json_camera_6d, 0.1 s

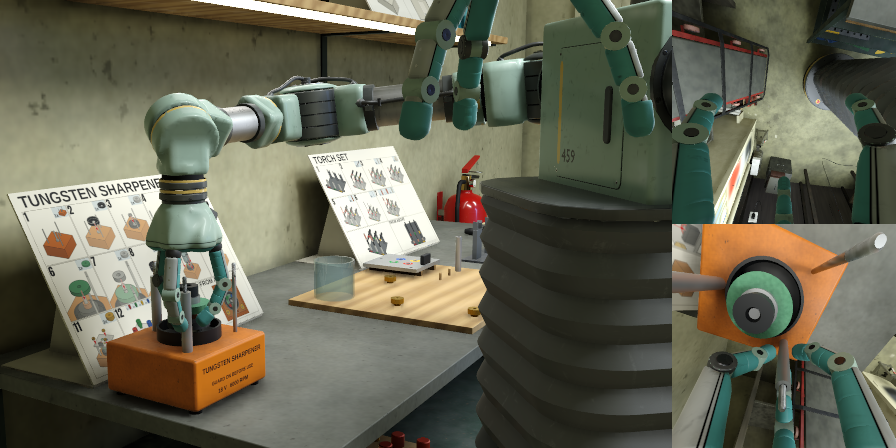R -192 119 1000, 0 99 15, 76 9 -64, 23, tips 0 -19 146, 17 9 147, -17 10 147. L 111 -72 512, 1 99 16, -16 -16 97, 142, tips 0 82 147, 71 -41 147, -71 -41 147. Base. Camera 397, 0 -99 -16
{"right": {"position": [-0.192, 0.119, 1.000], "rotation": [0.649, -0.111, 0.752, 0.761, 0.095, -0.642], "gripper": 0.023, "thumb": [0.000, -0.019, 0.146], "index": [0.017, 0.009, 0.147], "middle": [-0.017, 0.010, 0.147]}, "left": {"position": [0.111, -0.072, 0.512], "rotation": [-0.987, 0.031, -0.156, -0.159, -0.158, 0.975], "gripper": 0.142, "thumb": [0.000, 0.082, 0.147], "index": [0.071, -0.041, 0.147], "middle": [-0.071, -0.041, 0.147]}, "base": [0.000, 0.000, 0.000]}

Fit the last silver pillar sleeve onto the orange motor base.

{"right": {"position": [-0.192, 0.074, 0.994], "rotation": [0.649, -0.110, 0.753, 0.761, 0.095, -0.642], "gripper": 0.022, "thumb": [0.000, -0.018, 0.146], "index": [0.017, 0.010, 0.147], "middle": [-0.017, 0.010, 0.147]}, "left": {"position": [0.111, -0.072, 0.512], "rotation": [-0.987, 0.030, -0.156, -0.159, -0.157, 0.975], "gripper": 0.142, "thumb": [0.000, 0.082, 0.147], "index": [0.071, -0.041, 0.147], "middle": [-0.071, -0.041, 0.147]}, "base": [0.000, 0.000, 0.000]}
